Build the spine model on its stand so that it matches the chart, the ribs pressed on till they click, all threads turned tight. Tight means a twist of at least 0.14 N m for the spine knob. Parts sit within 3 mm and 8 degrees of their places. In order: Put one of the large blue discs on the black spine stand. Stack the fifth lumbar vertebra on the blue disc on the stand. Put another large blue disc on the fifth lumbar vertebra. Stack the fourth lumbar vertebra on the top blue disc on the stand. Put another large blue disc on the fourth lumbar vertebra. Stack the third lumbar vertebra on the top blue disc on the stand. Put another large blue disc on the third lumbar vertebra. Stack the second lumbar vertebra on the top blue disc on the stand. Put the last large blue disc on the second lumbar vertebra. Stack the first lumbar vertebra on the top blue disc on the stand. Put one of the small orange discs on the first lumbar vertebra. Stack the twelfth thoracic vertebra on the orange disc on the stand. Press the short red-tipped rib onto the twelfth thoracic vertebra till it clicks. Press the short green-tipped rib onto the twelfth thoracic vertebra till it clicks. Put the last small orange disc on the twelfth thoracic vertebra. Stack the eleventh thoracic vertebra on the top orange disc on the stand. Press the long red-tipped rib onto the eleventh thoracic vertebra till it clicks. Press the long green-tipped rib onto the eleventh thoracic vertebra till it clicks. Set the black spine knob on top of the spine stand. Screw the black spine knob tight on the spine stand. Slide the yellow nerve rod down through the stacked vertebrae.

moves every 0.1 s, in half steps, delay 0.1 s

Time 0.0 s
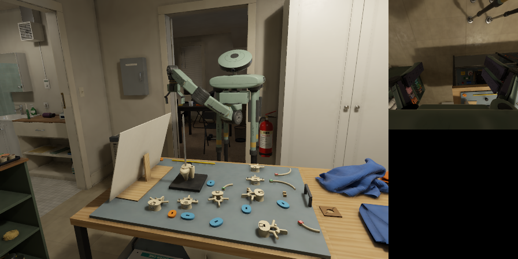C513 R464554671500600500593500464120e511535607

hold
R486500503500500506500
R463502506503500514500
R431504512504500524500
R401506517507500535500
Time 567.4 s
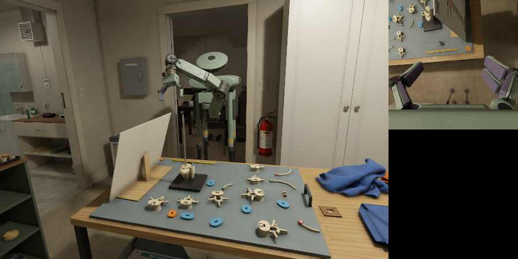C513 R467535578500589455408518536120e545526612

hold
hold
hold
hold
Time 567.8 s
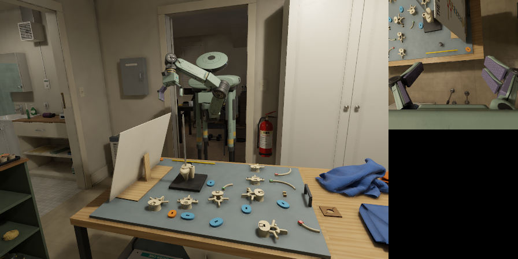C513 R467534578499589454408518536120e544526610

hold
hold
B497500500
B488500500
B473500500
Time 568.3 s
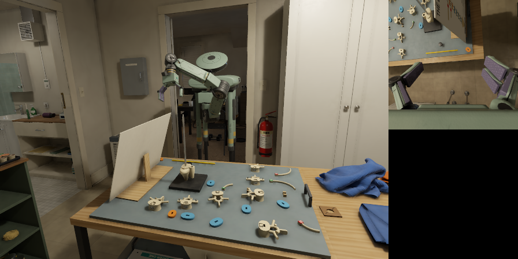C513 R467534578499589454408518536120e544526610

B457500500
B446500500
B440500500
B440500500
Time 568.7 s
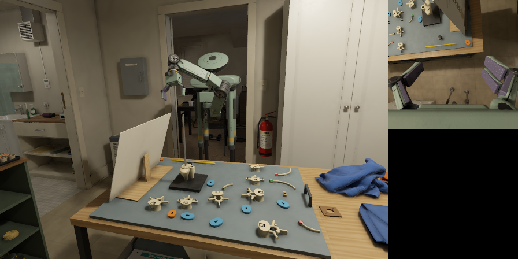C513 R472534595499589454408518536120e550526631

B447500500
B458500500
B474500500
hold
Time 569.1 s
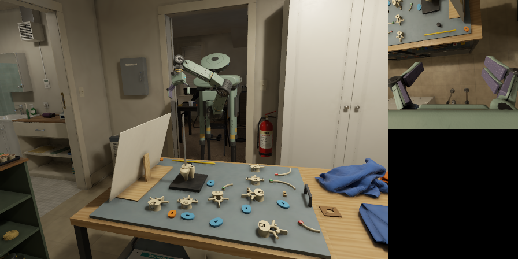C513 R478533616499589454408518536120e555526649

hold
hold
hold
hold
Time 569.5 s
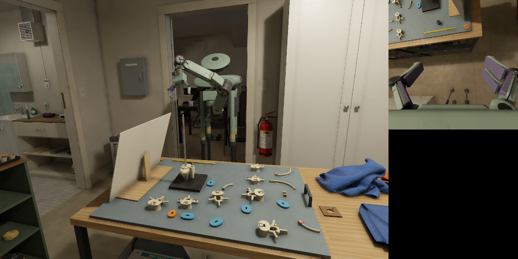C513 R478534616499589454408518536120e555526649

hold
hold
B501500500
B510500500
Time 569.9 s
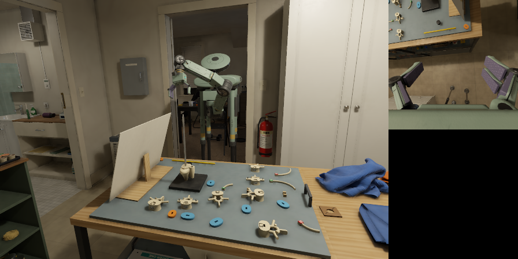C513 R478534616499589454408518536120e555526649

B524500500
B540500500
B552500500
B559499500
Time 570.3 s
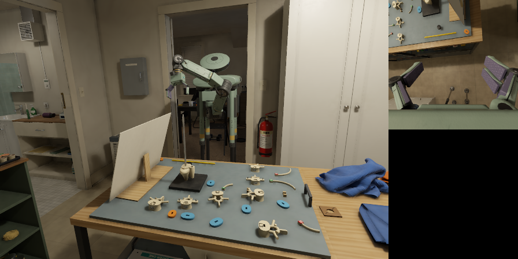C513 R474534602499589454408518536120e551526635

B560499501
B555500501
B544500500
B529500500
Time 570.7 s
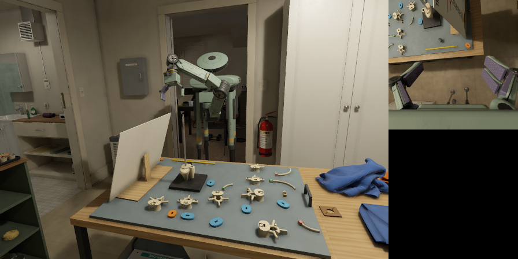C513 R468534582500589454408518536120e546526618

B512500500
hold
hold
hold
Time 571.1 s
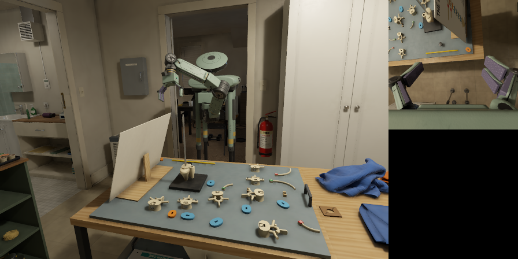C513 R467534578499589454408518536120e544526610

hold
hold
hold
B499500500
B491500500
